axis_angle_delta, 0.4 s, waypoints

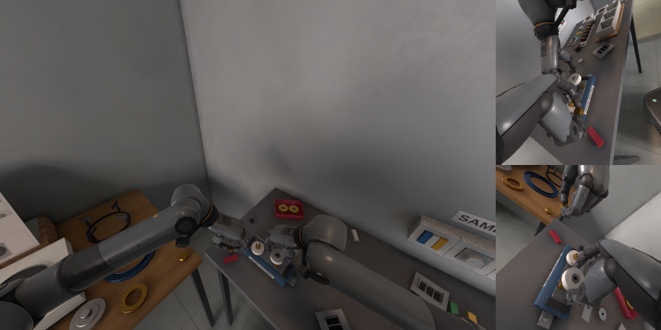R 447 -28 88, 1 -1 -100, 56 83 0, 24, tips 16 18 124, 26 73 125, 6 44 64, -13 42 57. L 418 115 122, 0 -1 -100, -22 98 -1, 4, tips 17 -31 107, 25 -58 109, 6 -44 65, -13 -42 58. Base. Camera 138 16 621, 83 15 -54, 18 -98 0

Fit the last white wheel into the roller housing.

right position: 0.1 0.0 -1.0; gripper: 1.0; thumb: 0.4 1.1 -0.2; index: -0.1 -1.1 -0.3; middle: 0.0 0.1 -0.1; ring: 0.0 0.1 -0.1
left position: 0.0 0.0 0.0; gripper: 0.0; thumb: 0.1 -0.3 -0.1; index: 0.0 0.3 -0.2; middle: 0.0 0.0 0.1; ring: 0.0 0.0 0.0
base: 0.0 0.0 0.0
